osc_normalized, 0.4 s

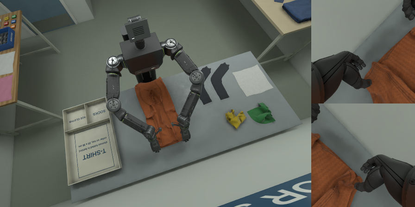R 675 -105 58, -6 -1 -100, 100 7 -6, 37, tips 12 14 105, 17 64 106, 4 64 105, -11 65 102, -23 66 92. L 670 105 59, -5 0 -100, -100 7 5, 38, tips 12 -14 104, 18 -64 106, 3 -65 105, -10 -65 102, -23 -67 92. Base. Camera 767 -68 1187, -35 5 -93, 31 95 -7

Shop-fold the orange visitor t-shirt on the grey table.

[0.007, 0.000, -0.138, 0.007, 0.071, -0.005, 0.06, 0.000, 0.000, 0.000, 0.000, 0.000, 0.000, 0.000, 0.000, 0.000, 0.000, 0.000, 0.000, 0.000, 0.000, 0.000, -0.003, 0.000, -0.140, 0.011, 0.073, 0.000, 0.07, 0.000, 0.000, 0.000, 0.000, 0.000, 0.000, 0.000, 0.000, 0.000, 0.000, 0.000, 0.000, 0.000, 0.000, 0.000, 0.000, 0.000, 0.000]
